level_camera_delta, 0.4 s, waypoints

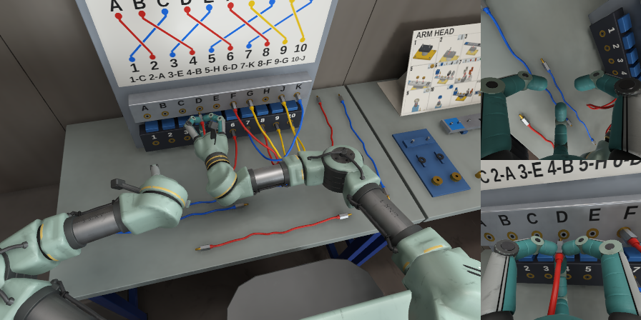R -90 653 588, -32 4 95, 78 58 24, 9, tips 0 -14 132, 10 4 133, -11 6 133. L -179 677 361, -24 82 52, -20 -56 80, 42, tips 0 29 132, 25 -14 133, -25 -14 132. Base. Camera 1698, 3 82 57, 100 -3 0

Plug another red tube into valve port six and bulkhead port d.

R497500520504509501491t500505497i491496494m509495494 L499500500500500500499t500500501i500500500m500501500 B500500500
